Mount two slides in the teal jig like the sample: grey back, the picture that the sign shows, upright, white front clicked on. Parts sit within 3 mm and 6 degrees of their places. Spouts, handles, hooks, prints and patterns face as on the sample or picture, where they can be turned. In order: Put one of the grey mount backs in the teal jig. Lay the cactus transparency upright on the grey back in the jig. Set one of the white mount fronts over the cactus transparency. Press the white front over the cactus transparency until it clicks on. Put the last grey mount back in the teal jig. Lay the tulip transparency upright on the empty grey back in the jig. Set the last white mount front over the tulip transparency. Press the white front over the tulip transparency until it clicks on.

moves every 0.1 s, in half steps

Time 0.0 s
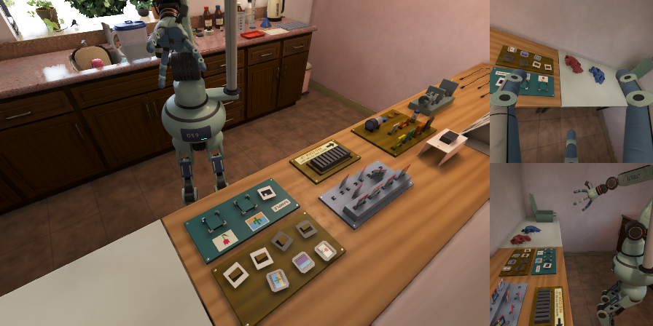C543 R452564417513549414402496483143t500418647i571541647m429541647e433518556

hold
B502502500
B507506500
B515513500
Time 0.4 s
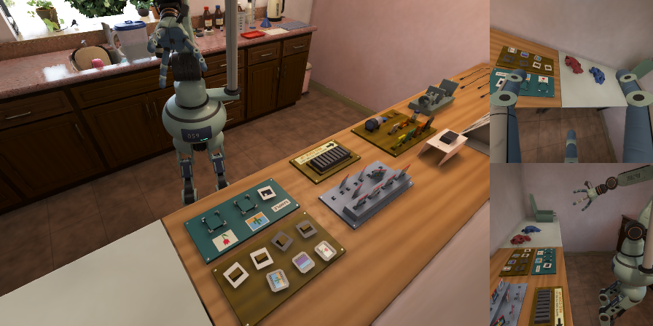C543 R452564417513549414402496483143t500418647i571541647m429541647e434518555

B522520500
B528525500
B533529500
B537532500
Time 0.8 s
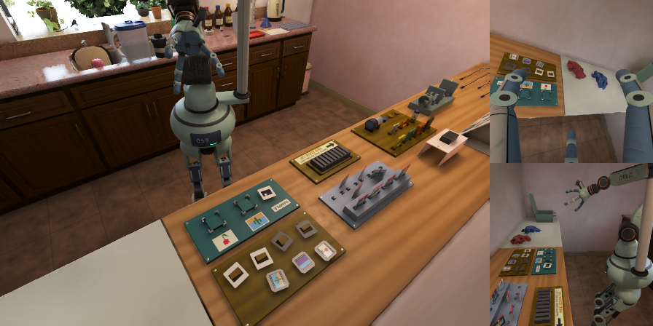C543 R467564406513549414402496483143t500418647i571541647m429541647e446518546

B539534500
B540535500
B539534500
B537532500
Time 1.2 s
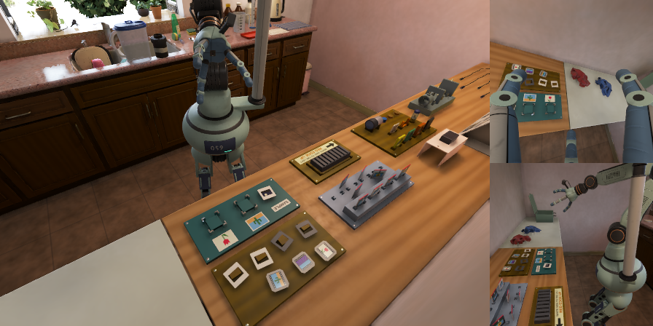C543 R486564392513549414402495483143t500418647i571541647m429541647e464518532

B533529500
B528525500
B523520500
B516514500
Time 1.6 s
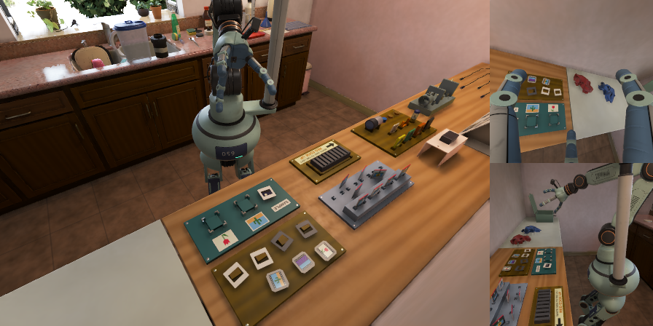C543 R498565382513549414402495483143t500418647i571541647m429541647e478518522

B508507500
hold
hold
hold
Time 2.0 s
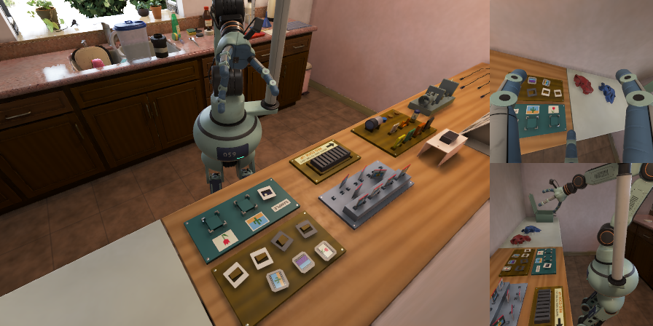C543 R498564382513549414402496483143t500418647i571541647m429541647e480518520

hold
hold
hold
hold
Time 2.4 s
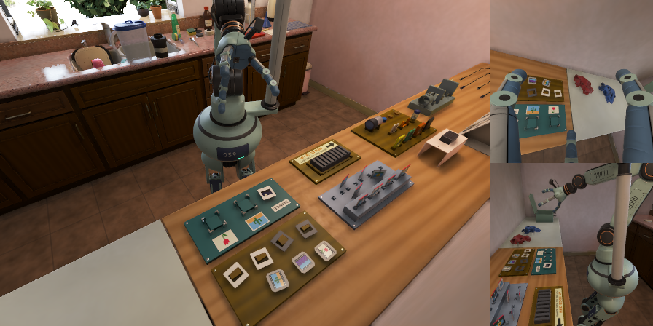C543 R499564382513549414402496483143t500418647i571541647m429541647e480518520

R507506493499500497500t500505500i495497500m505497500
R514512483499498494500t500512500i490494500m510494500
R522526471500498490500t500511500i490494500m510494500
R530536463501498488500t500509499i491495499m509495499
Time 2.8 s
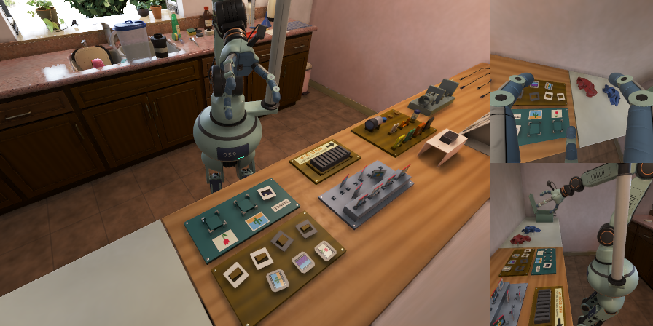C543 R502568377516548414402501482124t500430647i560535647m440535647e480516516

R539550454502500487500t500506500i491495500m509495500
R545564448502502487500t500505500i490495500m510495500
R548574448502504489500t500506500i490494500m510494500
R545576451503508492500t500507500i490494500m510494500
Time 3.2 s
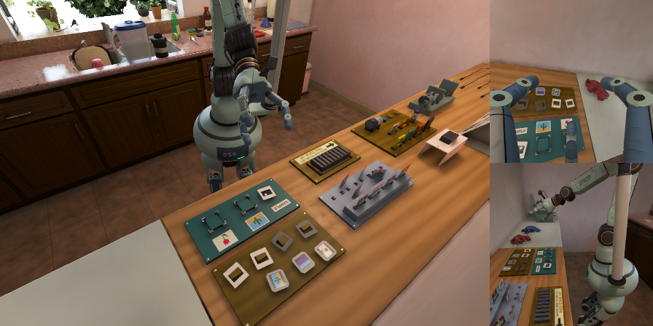C543 R510580368519548415402509483104t500437647i550529647m450529647e480512497

R545578456505510496500t500508500i490494500m510494500
R543580459506512502500t500508500i491495500m509495500
R540582459509516508500t500508500i496498500m504498500
R536584464511518515500t500509500i497498500m503498500
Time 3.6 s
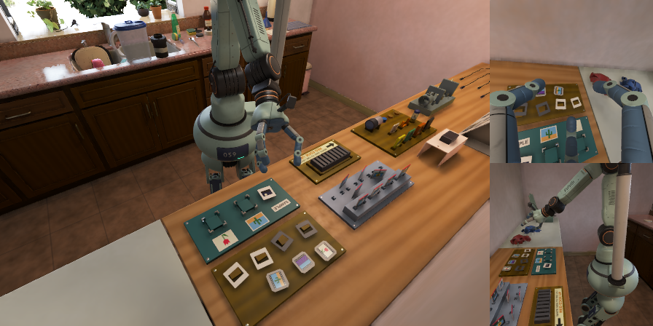C543 R520600357507554416400507495080t500448647i540523647m460523647e486511473

R535586466515518517500t500509500
R533586469516520518500t500501500i494496499m506496499
R530588470517522521500t500508499i485491497m515491497
R530590470521522522500t500504499i496498499m504498499
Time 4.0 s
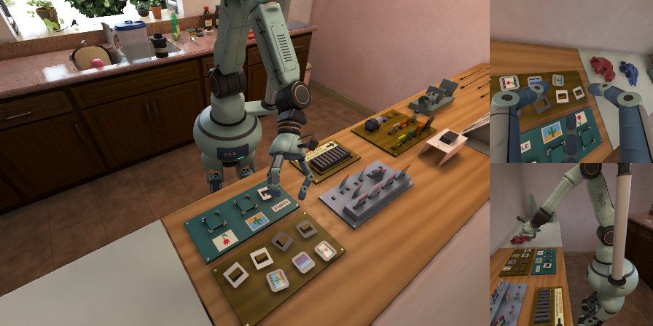C543 R526617351489562423401493509066t500454647i533519646m467519646e499518451

R527592470524522521500t500502500i505503501m495503501
R525594474525524520500
R522594479526522515500
R518592481527520511500
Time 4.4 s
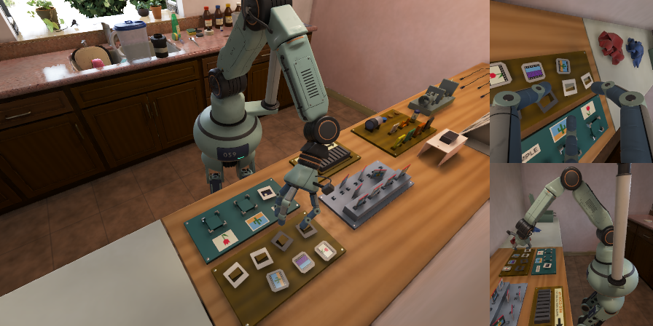C543 R531641345465574442406474524071t500456647i537521647m463521647e514532433

R511578483522516507500
R508558488514512505500
R503536495508506503500
R501518498
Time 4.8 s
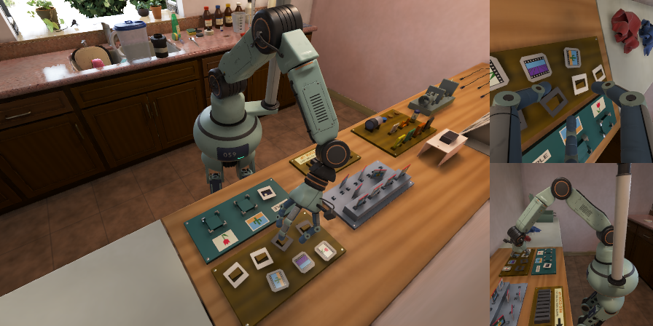C543 R533652343459578452409468528071t500456647i538522647m462522647e521543424

R500506500500502500500
hold
hold
hold
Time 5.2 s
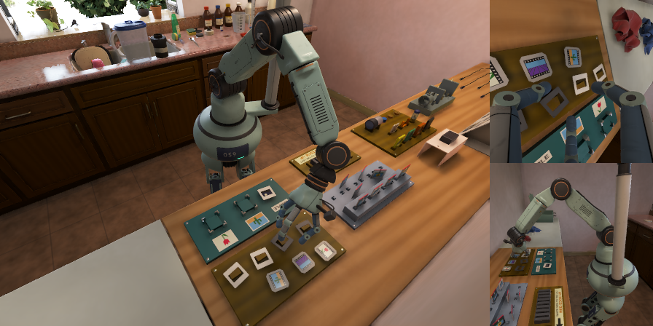C543 R533652343458577453409468528071t500456647i538522647m462522647e521544423

hold
R496508499
R492518502
R487526505
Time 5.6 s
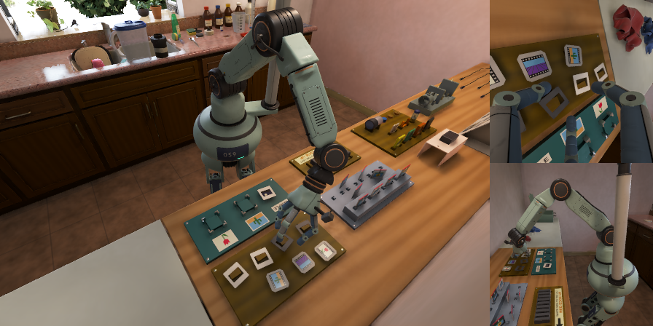C543 R532655343458577453409469528071t500456647i538522647m462522647e521545422

R486530507
R487534505
R491534503
R496530502
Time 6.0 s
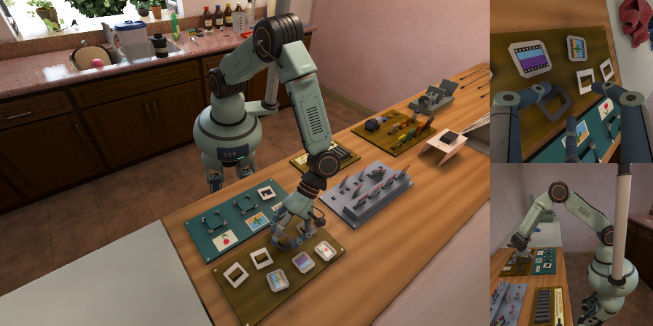C543 R529662344458577453409469528072t500456647i538522647m462522647e522547420

R499524502
R499518502
R500512500
R500506500
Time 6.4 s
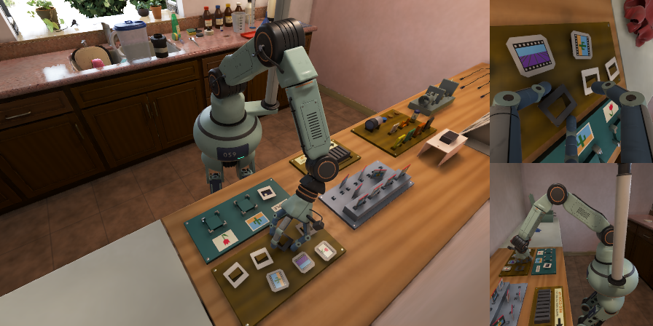C543 R529666345458577453409469528072t500456647i538522647m462522647e523550419

hold
hold
R500502500t500505500i495498500m505498500
hold
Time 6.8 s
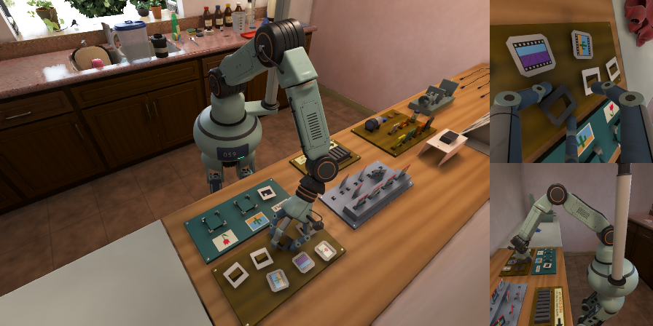C543 R529666345458577453409469528067t500459647i536521647m464521647e523550418

R500502500t500505500i495497500m505497500
Rt500505500i495497500m505497500
Rt500502499i497498499m503498499
hold
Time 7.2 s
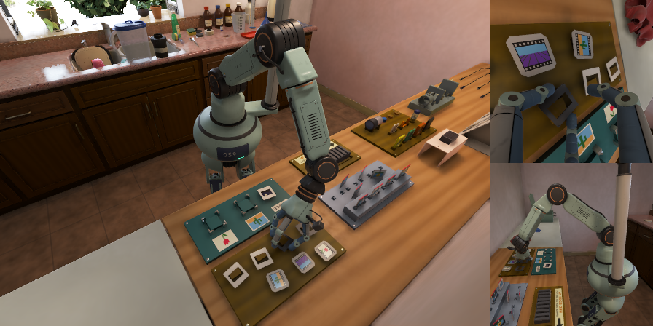C543 R529666345458577453409469528058t500462646i531518646m468519647e523550418

R500498500
R500490500t500502500i499499500m501498500
R498478503
R487466515
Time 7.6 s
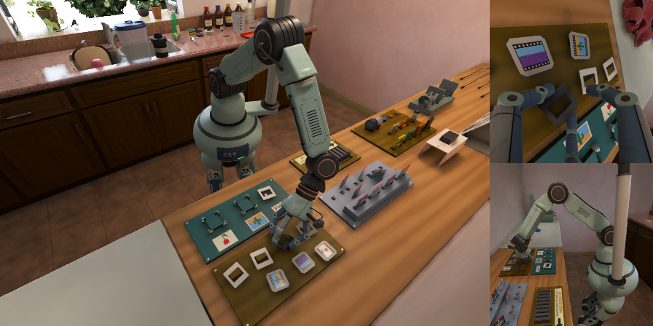C543 R528663345458577452409469528057t500462646i530517646m468519647e522549419

R474460531500502500500
R455468552500510500500
R442478567502516501500
R438490574502518501500
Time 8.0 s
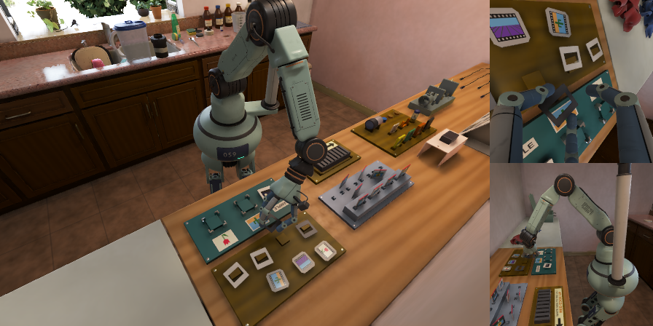C543 R520657355456578455411469534057t500462646i529517646m468519647e517539426

R435498577500520500500
R437506575500520500500
R439510572502518501500
R449514560502516501500
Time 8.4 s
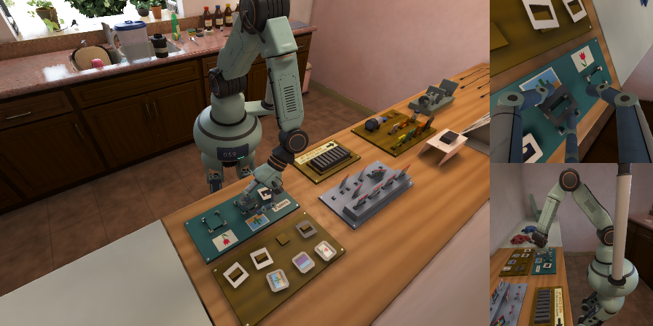C543 R505658373450578462417469546057t500462646i529517646m468519647e513534430

R464516543502512501500
R478514526502508501500
R488510514
R495506507500502500500
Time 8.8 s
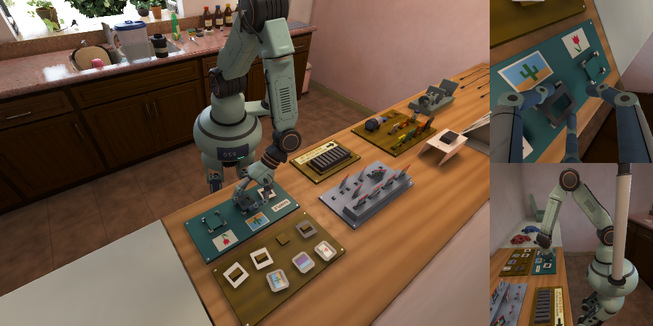C543 R500661379448578465420468550057t500462646i529517646m468519647e512533430

hold
hold
hold
hold
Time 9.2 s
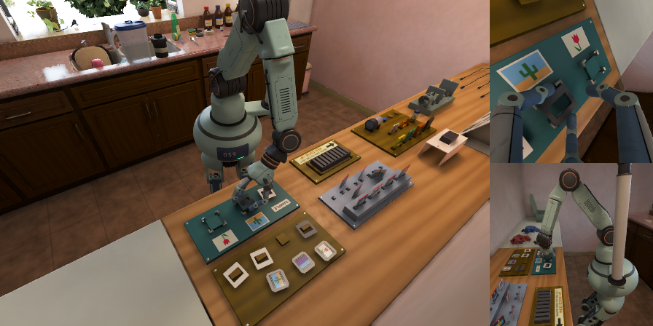C543 R500661379448578465420469551057t500462646i529517646m468519647e512533430

R500510500
R499520502500502500500
R500524500
R500520500
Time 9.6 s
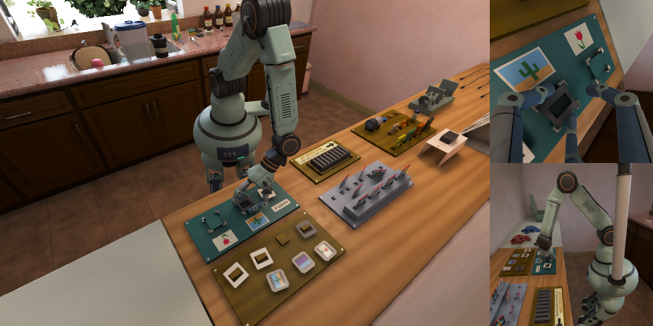C543 R500665379447578466420468551057t500463646i529517646m468519647e513536428

R500512500
hold
hold
hold
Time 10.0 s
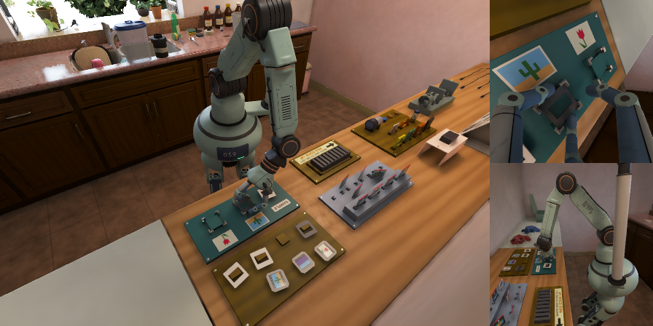C543 R500666379447578466420469551057t500463646i529517646m468519647e514537427

Rt500501500
Rt500501500m501500500
Rt500498500i502501500m498501500
Rt500495500i504502500m496502500
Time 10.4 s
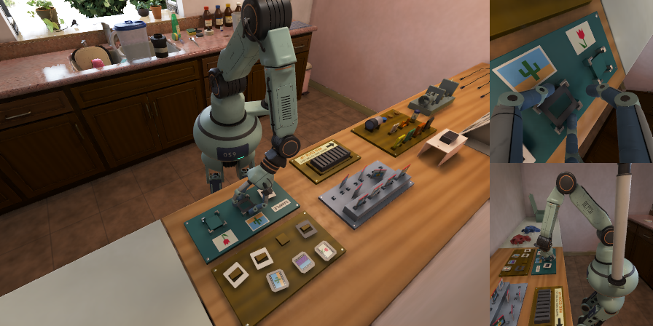C543 R500666379447578466420469551059t500461646i530517646m467520647e514537427

Rt500493500i508504500m494503500
Rt500496500m496502500
Ri504503500
hold
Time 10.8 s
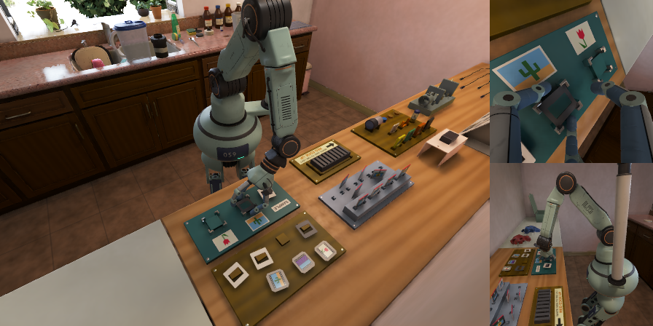C543 R500666379447578466420469551071t500456646i537521646m463522647e514537427

hold
Ri501501500
hold
hold
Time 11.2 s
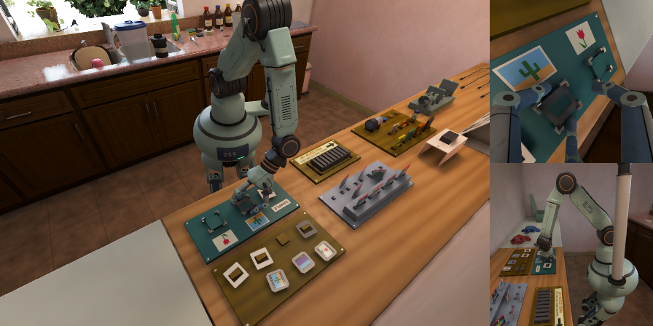C543 R500666379447578466420469551071t500456646i537522646m463522647e514537427

R500488500m500499499
R502476497i500500501m500499500
R509468477
R517464454500502500500
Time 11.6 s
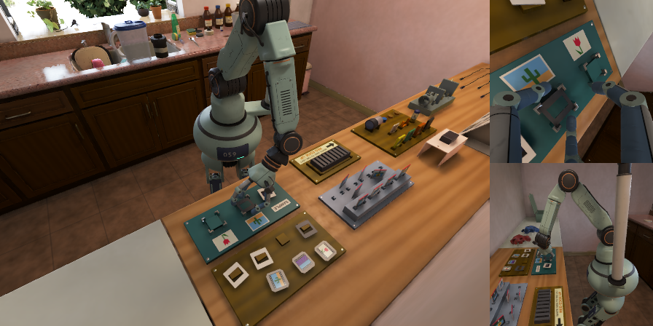C543 R501661376447578466420469551072t500456646i538522647m462522647e512535429

R525466428501506498500
R533472409501508498500
R536480401501508498500
R536486401501510498500
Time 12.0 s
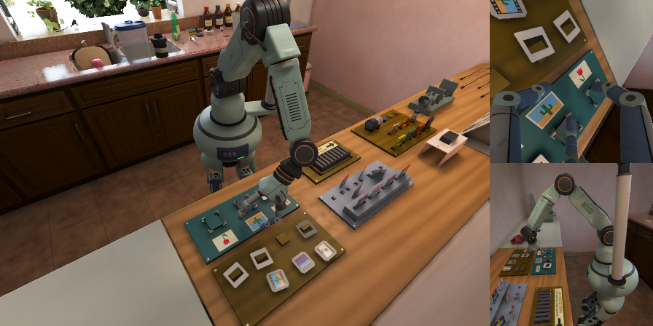C543 R509655356446579470423469556071t500456646i538522647m463522647e513538424

R535490398501510496500
R535494398501510496500
R535496398499510497500
R537500399499510497500
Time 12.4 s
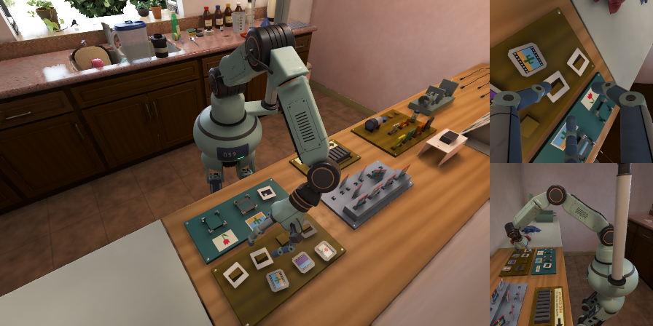C543 R516654335446581476427470562071t500456646i538522647m463522647e516551414

R537504399499510497500
R535508403499510497500
R527510421498508499500
R517510446497504498500
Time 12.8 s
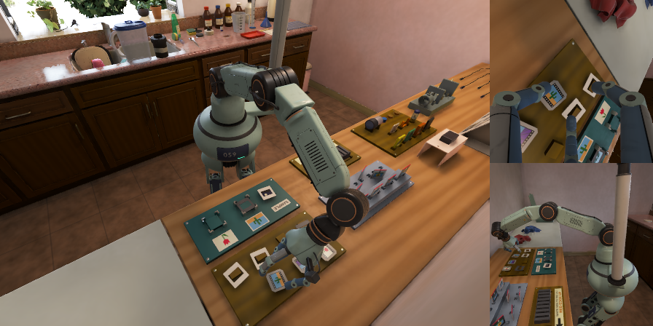C543 R523655317446582481432470567071t500456646i538522647m463522647e520574403

R510508468497502498500
R505504486
R502502494
hold
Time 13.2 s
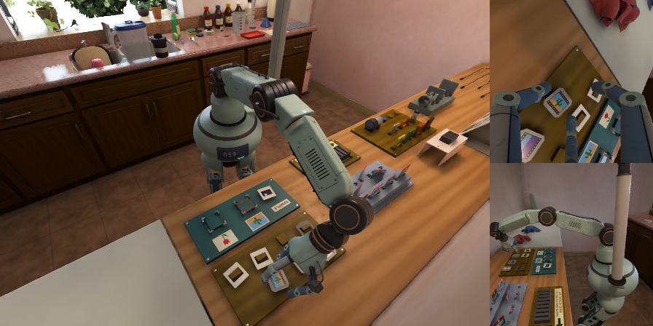C543 R524656314446582480432472567071t500456646i538522647m463522647e521581401

hold
hold
hold
R497510505
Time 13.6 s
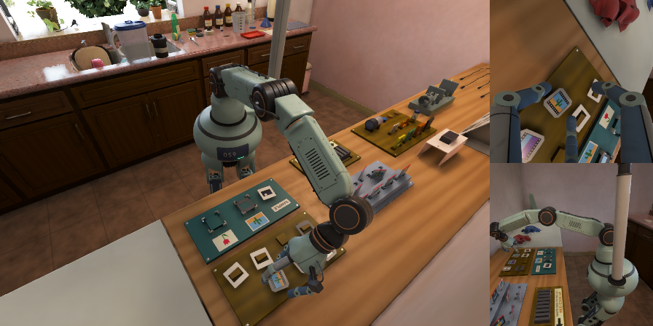C543 R524656314446582480432472567071t500456646i538522647m463522647e521581401

R493522510
R489528512
R490530510
R495528507
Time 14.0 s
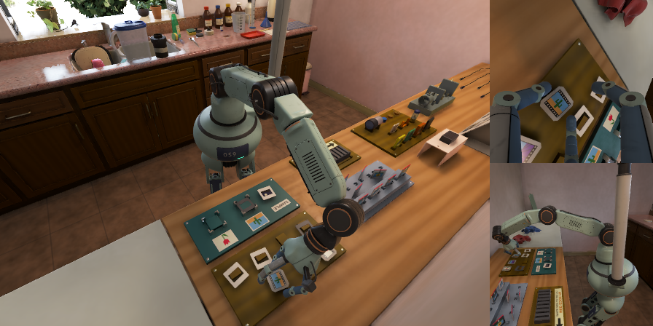C543 R522663316446582480432472567071t500456646i538522647m463522647e520579401

R498524503
R499516502
R499510502
hold
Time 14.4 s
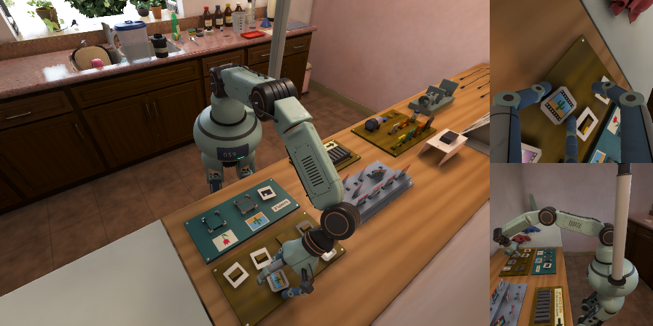C543 R521666316446582480432472567071t500456646i538522647m463522647e520581401

hold
R502500501
hold
hold
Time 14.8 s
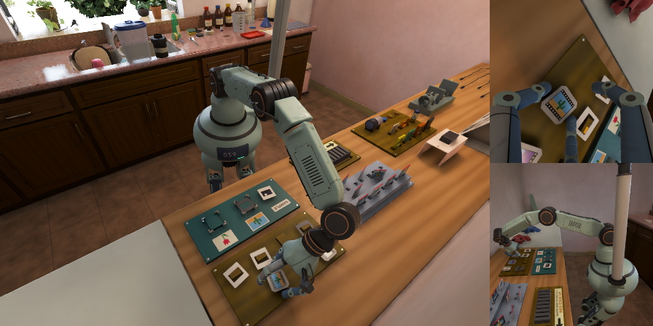C543 R522666316446582480432472567071t500456646i538522647m463522647e521581401

hold
R500502500t500505500i495497500m505497500
hold
Rt500505500i495497500m505497500
